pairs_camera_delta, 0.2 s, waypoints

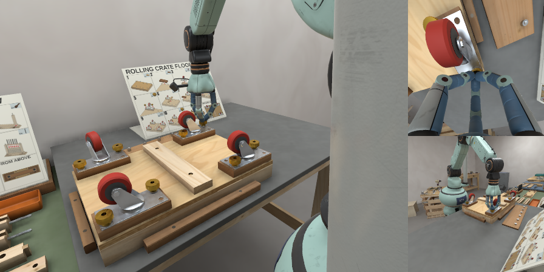R -3 -64 786, 6 92 38, 24 -38 89, 1, tips 0 -11 145, 7 2 144, -6 3 144. Base. Camera 352, -5 -92 -39

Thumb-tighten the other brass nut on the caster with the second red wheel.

position x=-1 y=+2 z=+3 rotation rx=+1.4 ry=+27.2 rz=+11.4 grip=-1 thumb thumb_x=+0 thumb_y=+2 thumb_z=-1 index index_x=-1 index_y=+1 index_z=+0 middle middle_x=+0 middle_y=+1 middle_z=+0 | base forward=+0 left=+0 turn_left=+0.0
